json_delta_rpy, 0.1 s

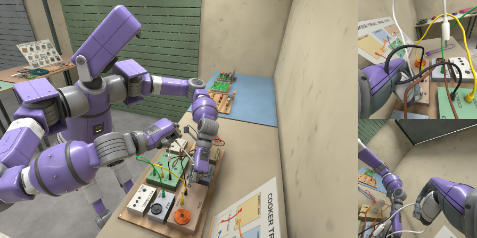R 491 65 308, 9 67 -73, 8 73 68, 0, tips 18 38 107, 19 51 108, 6 44 64, -10 42 57. L 494 140 73, -23 -27 -94, -76 65 0, 0, tips 17 -36 107, 19 -53 109, 6 -45 63, -10 -43 56. Base. Camera 868 -306 694, -60 62 -50, 71 70 1

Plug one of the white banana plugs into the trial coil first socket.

{"left": {"position": {"x": -0.1, "y": 0.0, "z": 2.0}}}
